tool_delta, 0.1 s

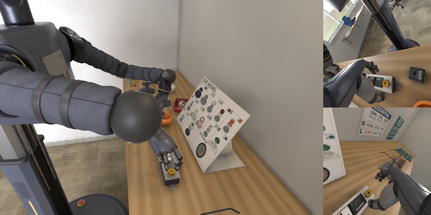R 29 491 488, 17 98 5, 58 -7 -81, 62, tips 15 8 125, 24 85 126, 6 85 125, -10 41 64, -22 39 59. L -27 501 770, 12 99 -3, 68 -6 73, 61, tips 15 -9 124, 24 -85 125, 7 -85 125, -10 -40 65, -22 -40 58. Base. Camera 610, 0 49 87, 100 1 0

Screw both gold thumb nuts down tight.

R497499470493523490501t500499500i500500500m500500500r500500500l501500500 L502497475490484482501t500500500i500499500m500499500r500500500l500500500
